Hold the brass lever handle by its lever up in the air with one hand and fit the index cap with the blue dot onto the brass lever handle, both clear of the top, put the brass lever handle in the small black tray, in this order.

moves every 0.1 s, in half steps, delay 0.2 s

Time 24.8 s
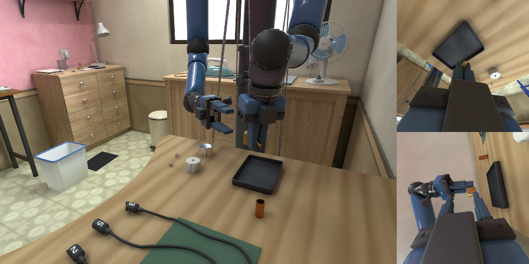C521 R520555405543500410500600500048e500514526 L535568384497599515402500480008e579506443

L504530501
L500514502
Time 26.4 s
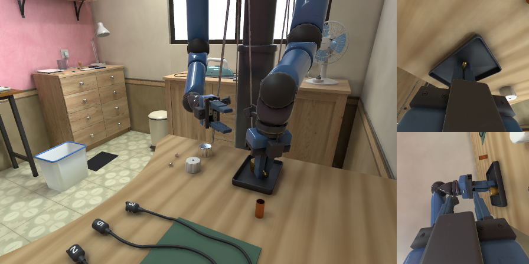C521 R519555405543500410500600500048e500514526 L539585384497599515402500480008e579505441

hold
hold
hold
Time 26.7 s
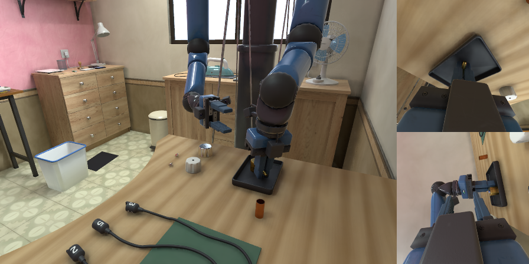C521 R519555405543500410500600500048e500514526 L539585384497599516402500480008e579505441

hold
hold
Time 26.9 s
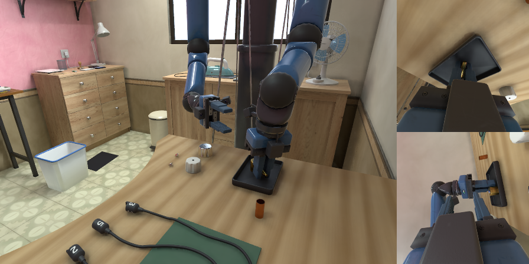C521 R519555405543500410500600500048e500514526 L539585384497599515402500480026e579505441

hold
L500492502
L500478502
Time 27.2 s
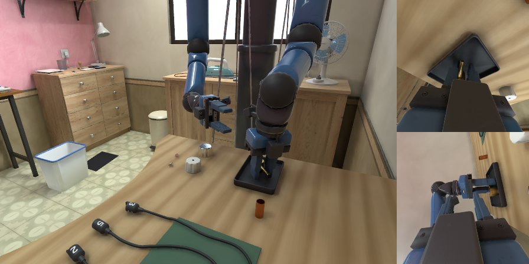C521 R519555405543500410500600500048e500514526 L539585384497599515402500480026e579505441

L500452500
L500426500
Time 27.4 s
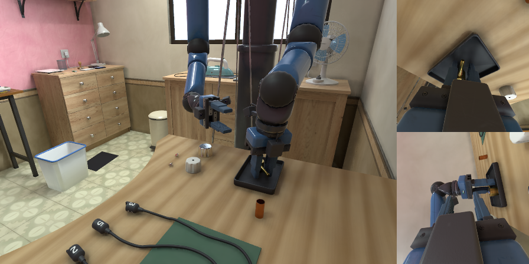C521 R519555405543500410500600500048e500514526 L539583384497599515402500480026e579506442

L500418500
L500422502
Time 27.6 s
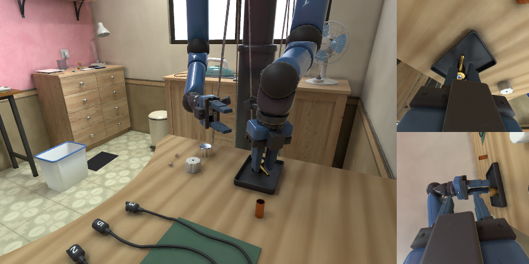C521 R519555405543500410500600500048e500514526 L539575384497599515402500480026e580506444

L500448500
hold
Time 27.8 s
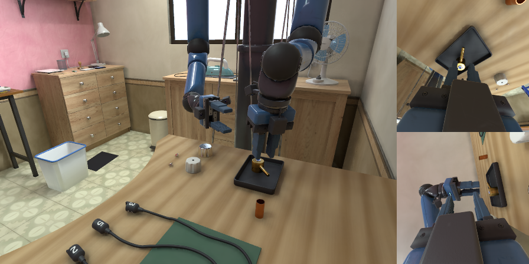C521 R519555405543500410500600500048e500514526 L539567384497599515402500480026e580507444

L500498500
hold
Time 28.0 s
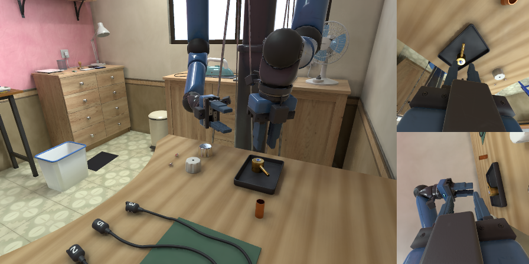C521 R519555405543500410500600500048e500514526 L539564384497599515402500480026e580507444

hold
hold
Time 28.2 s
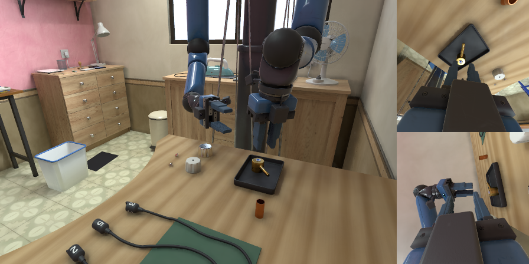C521 R519555405543500410500600500048e500514526 L539564384497599515402500480026e580507444

hold
hold
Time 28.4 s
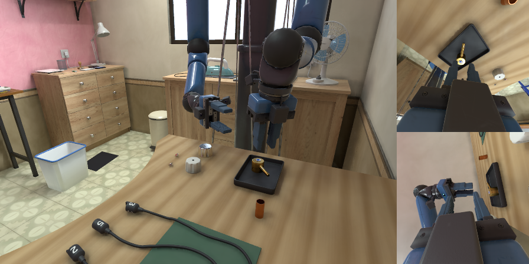C521 R519555405543500410500600500048e500514526 L539564384497599516402500480026e580507444

hold
hold
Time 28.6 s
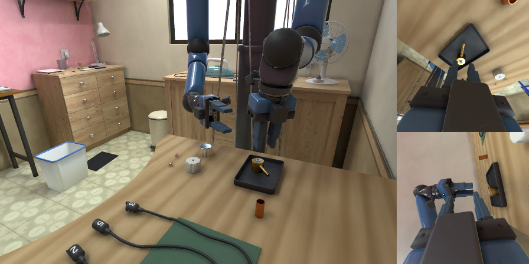C521 R519555405543500410500600500048e500514526 L539564384497599516402500480026e580507444

hold
hold
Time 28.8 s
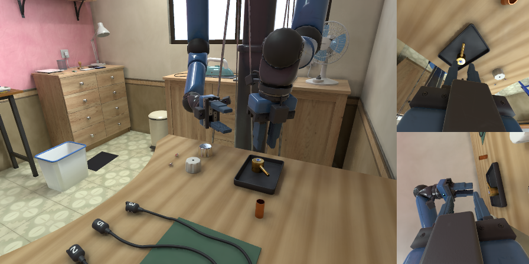C521 R519555405543500410500600500048e500514526 L539564384497599516402500480026e580507444

done
